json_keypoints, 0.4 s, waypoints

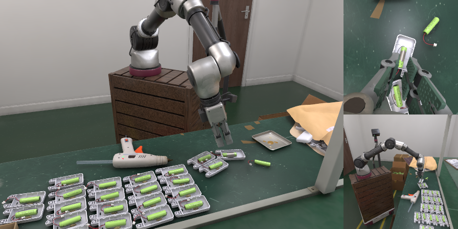R 685 506 77, -18 29 -94, 85 52 0, 16. Camera 1408 685 536, -79 -41 -45, -46 89 0
{"arm": {"points": [706.6, 471.0, 190.0, 669.8, 496.6, 77.2, 700.9, 515.6, 77.3]}}

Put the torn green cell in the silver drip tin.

{"arm": {"points": [688.6, 502.7, 151.8, 651.1, 528.7, 39.4, 682.2, 547.8, 39.3]}}
